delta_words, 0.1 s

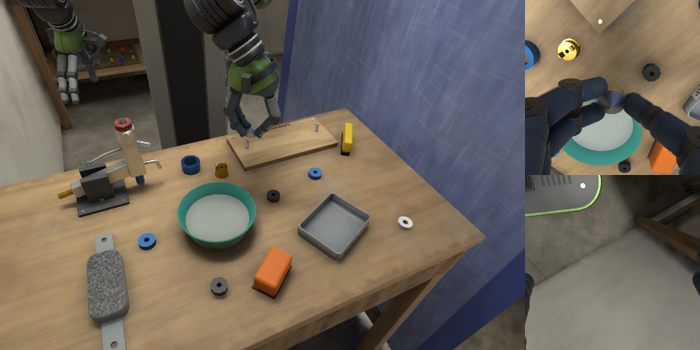R -423 457 756, 0 98 -18, 3 -18 -98, 126, tips 0 -75 146, 12 74 147, -12 74 147. L 2 403 543, 0 100 0, 93 0 -36, 12, tips 0 17 144, 12 -12 146, -12 -13 146. Camera 563, 4 70 71, 100 -6 0

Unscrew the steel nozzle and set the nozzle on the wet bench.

R right 0i500500500m500500500 L right 10 down 65 away 2 ccw 2 close 12t500488496i500509497m500509497
